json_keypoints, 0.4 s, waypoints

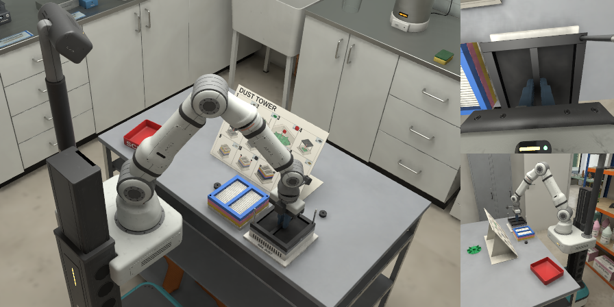R 384 -351 930, 0 0 -100, 2 -100 0, 11. Base. Camera -685 -1038 2283, 57 50 -65, 70 -72 6
{"arm": {"points": [384.0, -351.1, 1049.7, 383.5, -335.1, 929.7, 384.2, -366.5, 929.6]}, "base": [0.0, 0.0, 0.000]}

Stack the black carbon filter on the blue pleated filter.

{"arm": {"points": [383.8, -349.0, 1145.3, 383.6, -334.8, 1025.3, 384.2, -363.0, 1025.3]}, "base": [0.2, 0.0, 0.000]}
